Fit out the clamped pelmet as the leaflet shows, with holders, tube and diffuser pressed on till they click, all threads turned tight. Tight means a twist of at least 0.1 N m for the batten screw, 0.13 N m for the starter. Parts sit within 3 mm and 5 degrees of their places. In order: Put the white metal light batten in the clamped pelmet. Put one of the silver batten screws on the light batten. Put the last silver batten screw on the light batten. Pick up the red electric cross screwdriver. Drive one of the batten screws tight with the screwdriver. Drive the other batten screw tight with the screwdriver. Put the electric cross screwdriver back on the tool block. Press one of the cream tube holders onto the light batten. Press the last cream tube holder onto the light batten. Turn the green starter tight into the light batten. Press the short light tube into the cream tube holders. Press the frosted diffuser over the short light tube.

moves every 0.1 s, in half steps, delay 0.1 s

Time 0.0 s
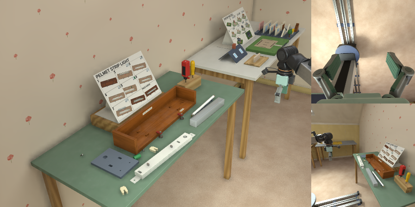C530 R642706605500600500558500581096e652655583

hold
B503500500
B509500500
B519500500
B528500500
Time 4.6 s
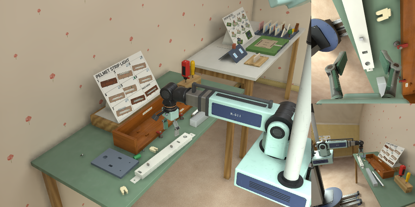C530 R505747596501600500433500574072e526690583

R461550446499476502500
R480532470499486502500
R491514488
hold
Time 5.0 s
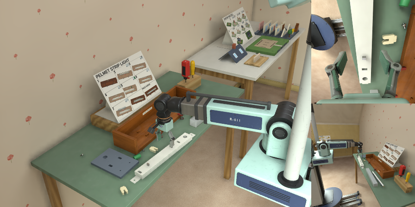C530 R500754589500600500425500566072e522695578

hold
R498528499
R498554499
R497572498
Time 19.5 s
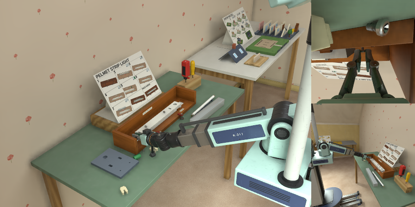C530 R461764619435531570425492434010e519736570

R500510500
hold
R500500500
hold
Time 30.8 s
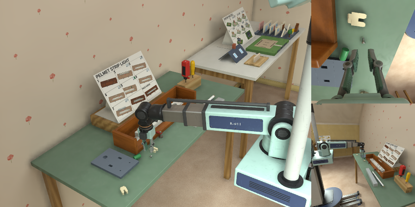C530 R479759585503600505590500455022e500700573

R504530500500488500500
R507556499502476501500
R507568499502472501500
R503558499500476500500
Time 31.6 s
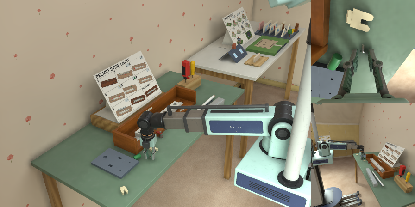C530 R480772585502600506596500471022e502711573

hold
R500500500500500500486
hold
hold
hold
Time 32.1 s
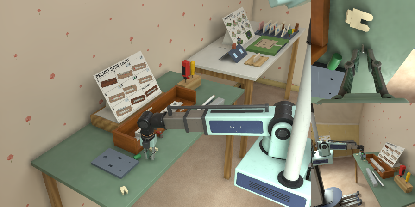C530 R480772585502600506596500471010e502711573

hold
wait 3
R504466509501502503500
R509438525503508506500
R524428564506518515500
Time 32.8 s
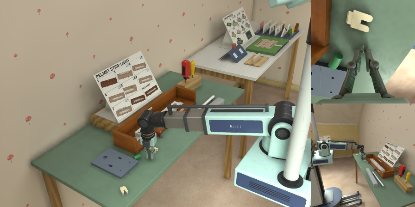C530 R480767587500600507595502470010e503706574

R539444599506528522500
R548462627507536529500
R554474638507540533500
R555482640506544538500
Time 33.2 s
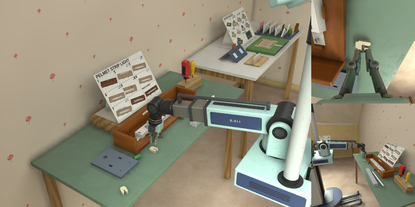C530 R488758607486598512586518452010e517700588

R556486643506548542500
R554486642503552548500
R554486642500552550500
R556484643496552553500
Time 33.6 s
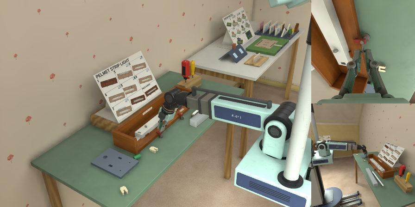C530 R498756633464591520559539429010e536701604

R555484645492552555500
R555484645490550556500
R554484642487546557500
R556484643482542557500
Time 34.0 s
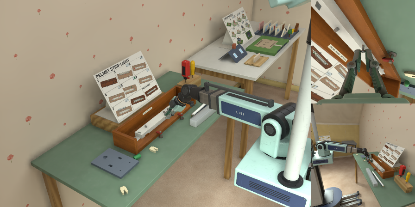C530 R507753659442576529519547414010e554706622

R556484643480540557500
R556484643478536556500
R556484643479532555500
R557488641478526552500
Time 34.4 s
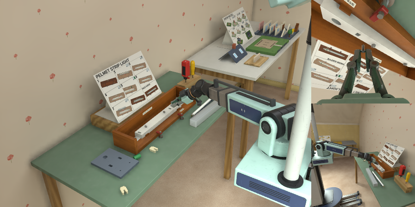C530 R517750684426557535483535408010e569712642

R556498638478522547500
R549518626482518540500
R539542602484514532500
R524564564489510524500
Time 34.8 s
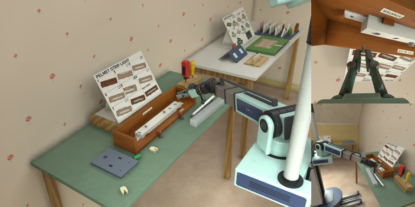C530 R526753707417541538465516408010e580723662

R511568529
R503550506497502505500
hold
hold
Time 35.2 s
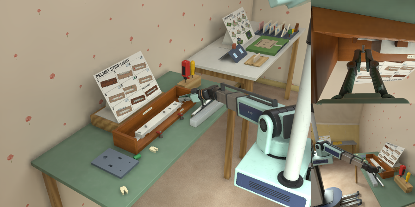C530 R528762711416537539463511408010e582733666

hold
hold
R500504500499500502500
R500508500498502503500
R500512500
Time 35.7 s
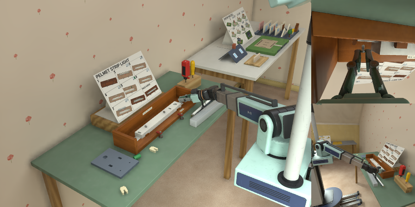C530 R528762711415537539462510408010e582734666

R498514499
R498514499
R500512500
hold
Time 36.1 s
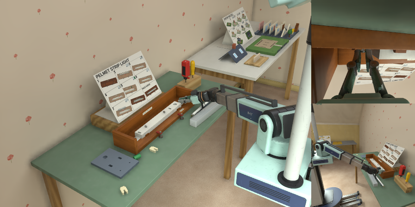C530 R528765711415536539462509408010e582736666

R500500500
hold
hold
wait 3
R500492500
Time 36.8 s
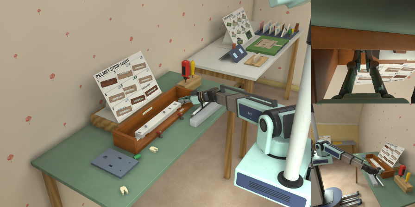C530 R528764711415536539462510408010e582736666

R500484500
R500484500
hold
hold
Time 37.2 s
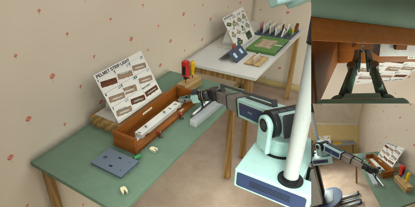C530 R528762711415536539462510408010e582734666

hold
R500500500499500502500
R499500502496500503500
R501502503
R501508503
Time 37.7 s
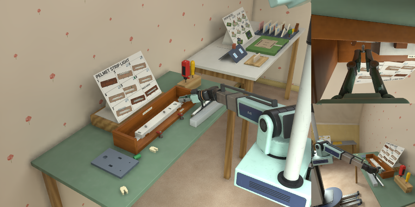C530 R527762711415536539462508408010e582734666

R500512500
R498512499
R498510499
R500506500
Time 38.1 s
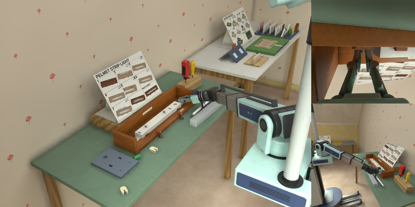C530 R527764711415536539462508408010e582736666

hold
hold
hold
R500500500500500500506
hold
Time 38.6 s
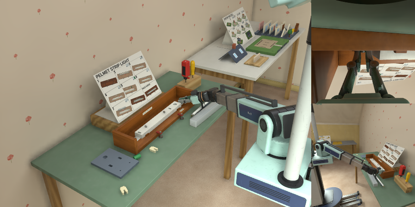C530 R527765711415536539462508408010e582736666

hold
hold
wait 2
R503464499500500496500
R505426498504498489500
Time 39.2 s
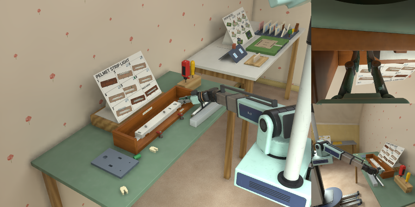C530 R527764711415536538462508408016e582735666

R507388495510490469500
R508370498516482451540
R512362511520472436540
R517364528520466427540
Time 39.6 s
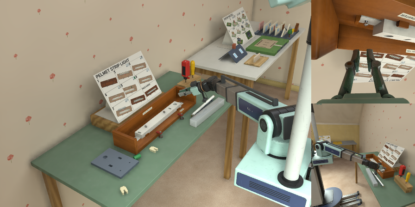C530 R529744711421551535472521406016e579707668

R521380553518458423540
R520398575513452423530
R521422598508448424500
R521440615504444427500
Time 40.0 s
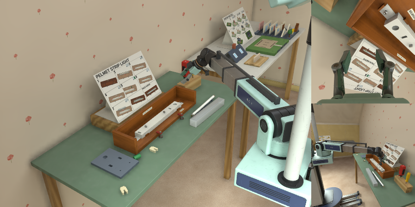C530 R532723720445580524511536407059e569676686

R523454627499440428500
R522462633494438433500
R520468632489442441500
R520474625488450452500
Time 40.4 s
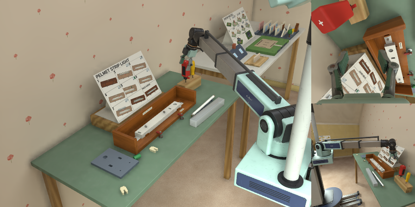C530 R537714743478597510556521420066e555661718

R517486605488462464500
R513496580491474475500
R507502545494484485500
hold
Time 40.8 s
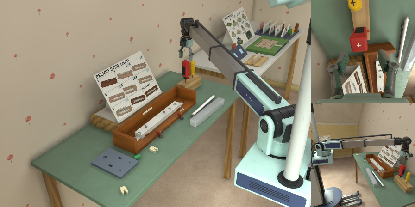C530 R539712761498600500575501434066e548658738

R500502504
hold
hold
hold
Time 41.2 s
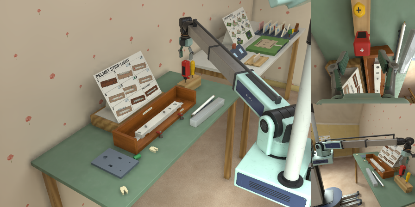C530 R539712762500600500577500436066e547659739

hold
R499528502
R499554502500502500500
R498574503
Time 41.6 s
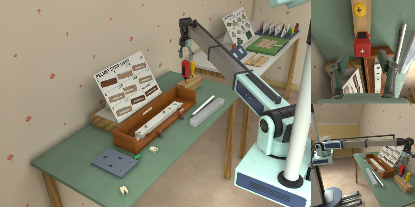C530 R539716762500600500576500436066e547662739

R499574502
R497562501
R498550499
R498530499
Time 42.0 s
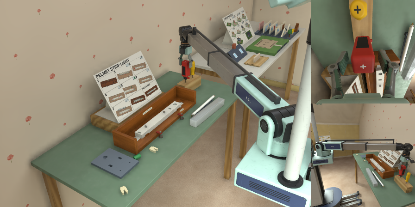C530 R539728762500600499576500435066e547673739

hold
hold
hold
R500500500500500500460
R500500500500500500460
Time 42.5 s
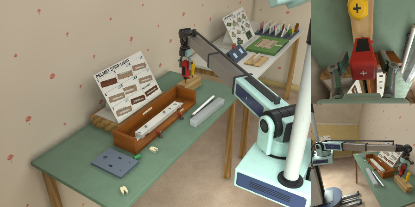C530 R539730762500600500576500435066e547675739

R500500500500500500460
R500500500500500500460
R500502500500500500460
R502500501500500500490
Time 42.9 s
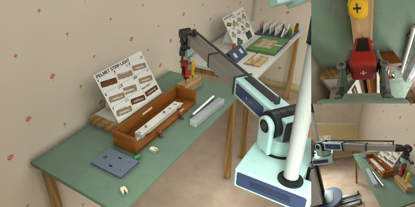C530 R539730762500600500576500435041e547674739

R502500501500500500490
R500500500500500500490
R500500500
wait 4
R500468500
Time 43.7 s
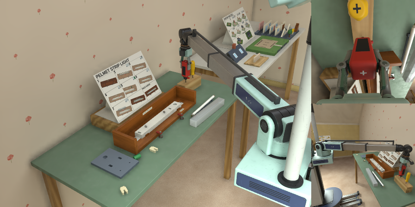C530 R539730762500600499576500435041e547674739

R500432500
R500390500
R502370501
R499374497
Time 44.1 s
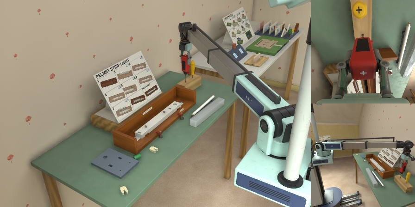C530 R539714762500600500576500435041e547660739

R495388488
R475408454
R453428419
R435454386501500498500
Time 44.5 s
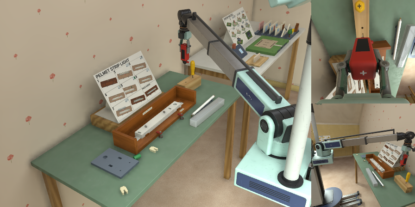C530 R535697756500600500576500435041e544644733

R428478373
R427492368
R427498368
R424498369
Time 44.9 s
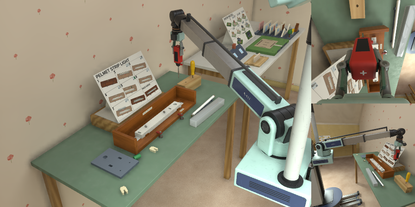C530 R522694732501600500576500435041e532642710

R426500370
R426498370
R427498368
R427498368
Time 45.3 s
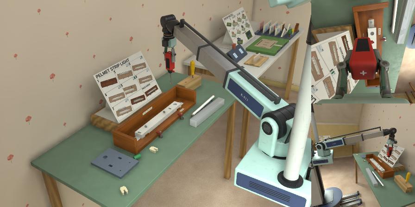C530 R509694709501600500576500435041e521643688

R427500368
R426500370497500501500
R426500370
R426498370
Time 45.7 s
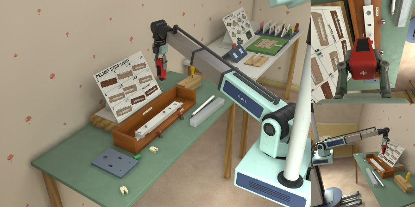C530 R495694685501600500576499435041e510644666

R425498367
R425498367
R427500368
R426500370
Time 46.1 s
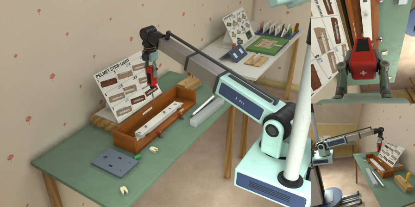C530 R482695661501600500576499435041e499644644

R427500368
R427502368
R428508371
R431528377
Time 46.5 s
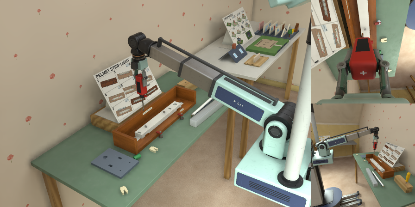C530 R468695637501600500576499435041e488645623

R436552389
R455582420
R474600451
R490600481
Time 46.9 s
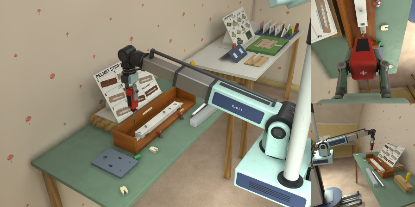C530 R459709621501600499576499435041e480657609

R497584494
R498550499
R500522500
hold
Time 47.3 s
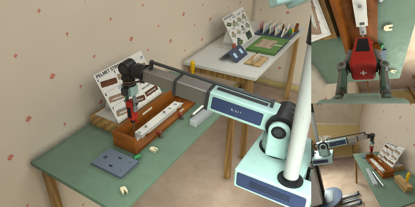C530 R459720620500600499576499435041e480667608

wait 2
R502500501
R503504499
R503508499498500499500
R501510498
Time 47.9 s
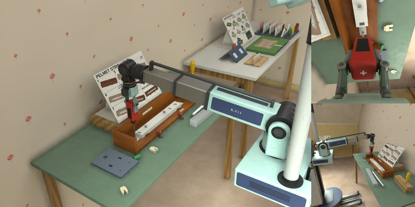C530 R459721620500600499576499435041e480667608

R500512500
R500512500
R500512500
R500510500
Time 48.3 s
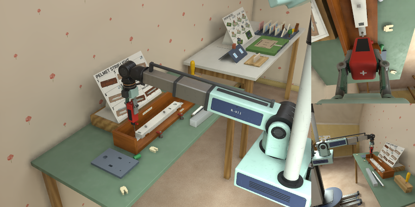C530 R459723620501600498576498435041e480670608

hold
R500498500500500500500
R500498500
hold
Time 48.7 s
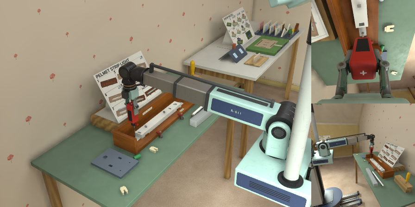C530 R459724620500600499576499435041e480670608

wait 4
R501502498
R501506498
R501510498498502499500
R500512500
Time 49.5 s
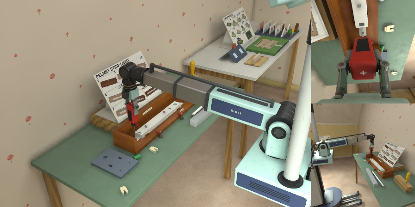C530 R459724620500600499576499435041e480670608

R500512500498502499500
hold
hold
R500512500498502499500
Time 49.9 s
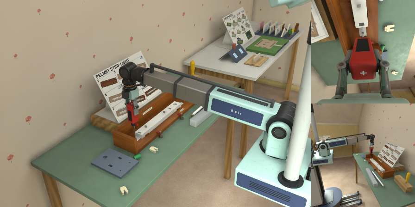C530 R459724620500600499575500434041e480670608

hold
hold
R500510500498502499500
hold
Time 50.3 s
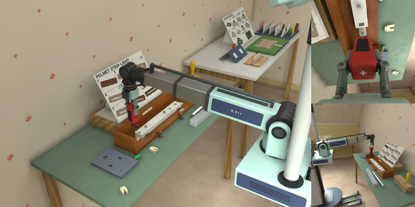C530 R459724620500600499575499433041e480670608

R500510500
R501512498
R501512498498502499500
hold
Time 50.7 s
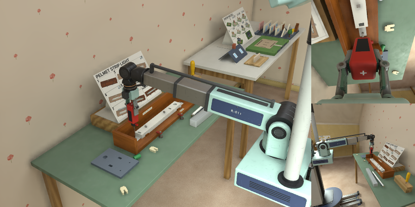C530 R459725620500600499574500433041e481671608

R500510500
hold
R500512500498502499500
hold
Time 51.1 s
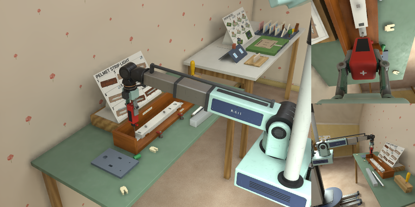C530 R459725620500600499574499432041e481671608

hold
R498510499499502497500
hold
R501510498
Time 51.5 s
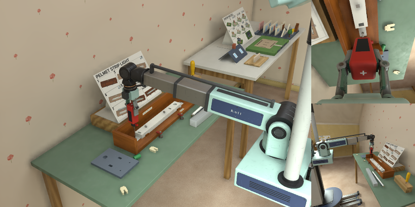C530 R459725620500600499573499431041e480671608

R501512498498502499500
hold
R500510500
R500510500
